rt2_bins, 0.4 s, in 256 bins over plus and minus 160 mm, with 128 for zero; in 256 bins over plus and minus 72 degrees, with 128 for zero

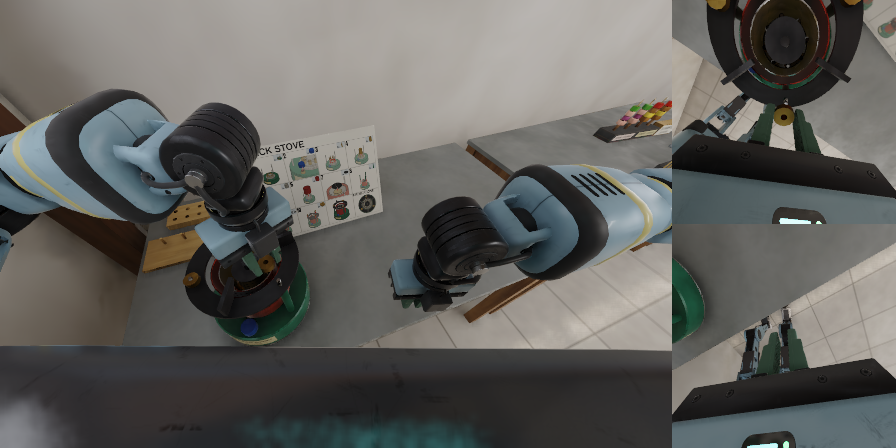R 295 -142 203, 2 1 -100, 6 -100 -1, 12. L 328 121 288, 0 1 -100, 70 -71 -1, 26. Base. Camera 135 0 620, 64 0 -77, 1 -100 0

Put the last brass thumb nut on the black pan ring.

0 128 128 128 128 128 128 227 125 121 117 128 128 131 213 128 128 128
